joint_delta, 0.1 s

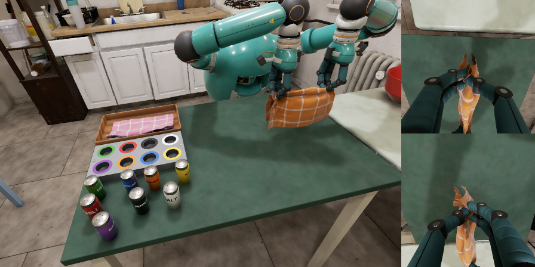R joints 146 56 -74 90 113 -105 -108, 517 -78 153, 0 -1 -100, -100 2 0, 0, tips 0 -5 146, 12 5 147, -12 5 148. L joints 146 58 -74 90 -68 105 66, 527 95 153, 0 0 -100, 100 -2 0, 0, tips 0 3 140, 12 -7 144, -12 -7 145. Torso joints 221. Base. Camera 1061 -429 480, -78 13 -61, 21 98 -6

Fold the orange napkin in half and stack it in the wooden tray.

R497540519568524495526500t500532479i500476486m500473484 L510501510556523492570500t500481489i500518491m500519490 B500500500
